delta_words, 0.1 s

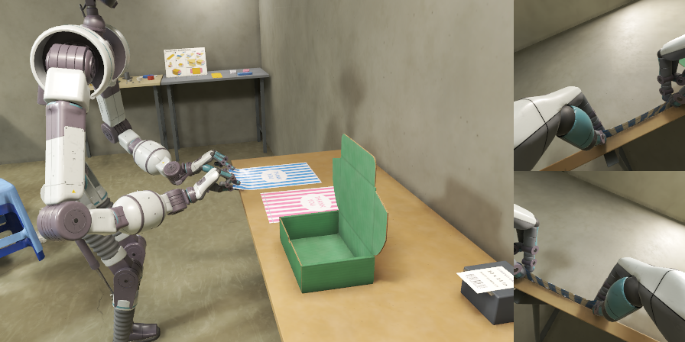R -118 647 1560, 86 40 33, 41 -91 6, 0, tips 21 48 154, 25 66 155, 9 54 84. L -150 648 1745, 91 41 -5, -41 91 -6, 0, tips 21 -47 154, 25 -66 155, 9 -55 81. Base. Camera 666, -2 36 93, 100 5 0

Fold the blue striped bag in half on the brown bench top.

R right 11 up 20 tipnear 1 cw 1 tipleft 8 open 1t501509497i501492497m500500497 L right 10 up 21 away 2 tipnear 1 tipleft 8 open 1t501489497i501509497m500500500 B500500500
